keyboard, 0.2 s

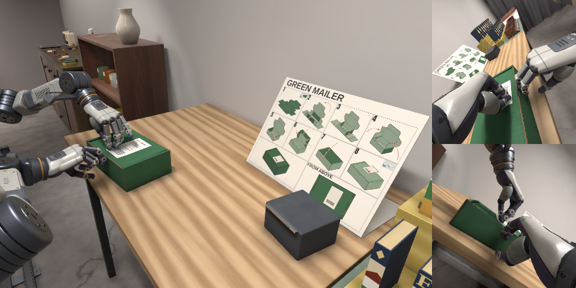R -354 446 746, 50 74 45, 54 -67 50, 30, tips 15 24 124, 24 69 125, 6 70 125, -10 40 66, -21 39 60. L -324 402 811, 17 98 -12, -80 21 56, 0, tips 14 -47 121, 22 -50 126, 4 -50 125, -13 -51 122, -28 -104 102. Base. Camera 1293, 0 44 90, 100 0 0

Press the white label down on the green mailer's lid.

R> x1 L> a1 r6 s1 thumb -1 6 3 index 1 -3 1 middle 0 -2 1
